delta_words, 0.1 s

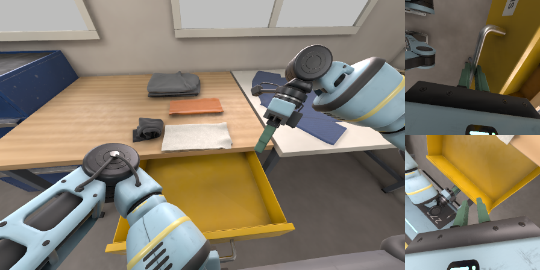R 157 283 232, -37 82 -44, 52 57 63, 20. L 9 497 13, -5 91 42, -9 -42 90, 12. Base. Head -6 46. Camera 1209, 0 72 70, 100 0 0

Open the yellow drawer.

R right 0 L right 0 open 13 B500500500 E500499
